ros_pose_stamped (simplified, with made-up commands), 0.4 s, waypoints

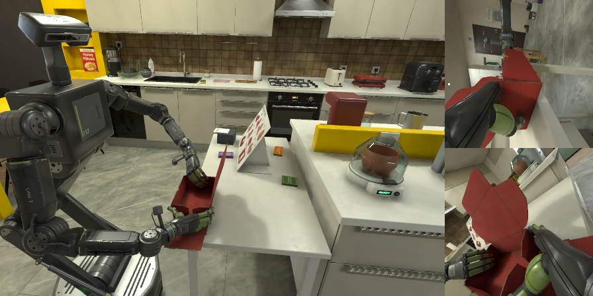R 475 -84 788, -7 98 -16, 100 6 -3, 96, tips 15 -35 107, 21 129 107, 4 127 110, -13 125 109, -29 121 89. L 491 111 767, 67 -25 -70, 15 97 -20, 6, tips 12 -37 123, 21 -58 124, 4 -58 125, -13 -60 122, -28 -63 110. Base. Camera 630 -802 1394, -5 90 -43, 100 7 2
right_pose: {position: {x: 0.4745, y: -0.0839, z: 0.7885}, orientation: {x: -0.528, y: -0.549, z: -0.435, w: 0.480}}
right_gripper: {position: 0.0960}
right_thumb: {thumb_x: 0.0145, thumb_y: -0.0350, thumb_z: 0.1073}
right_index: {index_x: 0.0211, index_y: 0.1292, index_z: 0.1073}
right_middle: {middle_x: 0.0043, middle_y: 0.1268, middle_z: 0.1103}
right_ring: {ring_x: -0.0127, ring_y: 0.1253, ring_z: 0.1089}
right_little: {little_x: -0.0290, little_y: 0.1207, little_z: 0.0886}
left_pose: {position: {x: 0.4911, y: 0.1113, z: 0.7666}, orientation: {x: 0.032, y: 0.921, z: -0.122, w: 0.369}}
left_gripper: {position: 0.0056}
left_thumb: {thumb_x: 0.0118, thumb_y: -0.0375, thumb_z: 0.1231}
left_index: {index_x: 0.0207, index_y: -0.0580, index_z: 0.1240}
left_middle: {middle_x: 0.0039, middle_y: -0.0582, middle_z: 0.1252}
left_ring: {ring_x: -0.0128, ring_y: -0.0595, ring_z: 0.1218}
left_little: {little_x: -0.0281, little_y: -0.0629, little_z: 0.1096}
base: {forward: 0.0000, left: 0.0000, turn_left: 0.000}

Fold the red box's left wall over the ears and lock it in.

right_pose: {position: {x: 0.4754, y: -0.0833, z: 0.7875}, orientation: {x: -0.532, y: -0.545, z: -0.436, w: 0.479}}
right_thumb: {thumb_x: 0.0158, thumb_y: -0.0275, thumb_z: 0.1124}
right_index: {index_x: 0.0218, index_y: 0.1279, index_z: 0.1084}
right_middle: {middle_x: 0.0043, middle_y: 0.1265, middle_z: 0.1105}
right_ring: {ring_x: -0.0117, ring_y: 0.1252, ring_z: 0.1090}
right_little: {little_x: -0.0296, little_y: 0.1210, little_z: 0.0884}
left_pose: {position: {x: 0.4888, y: 0.1100, z: 0.7459}, orientation: {x: 0.038, y: 0.915, z: -0.118, w: 0.384}}
left_gripper: {position: 0.0000}
left_thumb: {thumb_x: 0.0160, thumb_y: -0.0477, thumb_z: 0.1203}
left_index: {index_x: 0.0207, index_y: -0.0566, index_z: 0.1236}
left_middle: {middle_x: 0.0041, middle_y: -0.0546, middle_z: 0.1232}
left_ring: {ring_x: -0.0120, ring_y: -0.0559, ring_z: 0.1208}
left_little: {little_x: -0.0270, little_y: -0.0609, little_z: 0.1092}
base: {forward: 0.0000, left: 0.0001, turn_left: 0.000}
